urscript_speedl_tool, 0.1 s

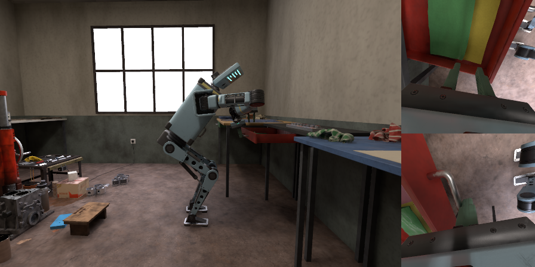R 319 197 1573, 24 97 -2, -97 24 3, 0. L 457 88 1790, 9 100 -1, -100 9 2, 34. Base. Camera 921, 0 11 99, 100 0 0

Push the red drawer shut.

speedl(in_tool([-0.003, -0.078, 0.021, 0.13, 0.02, 0.05]), a=5) # right
rq_move(254) # right
speedl(in_tool([0.000, 0.000, 0.000, 0.00, 0.00, 0.00]), a=5) # left
rq_move(176) # left
set_base([0.000, 0.000, 0.00])
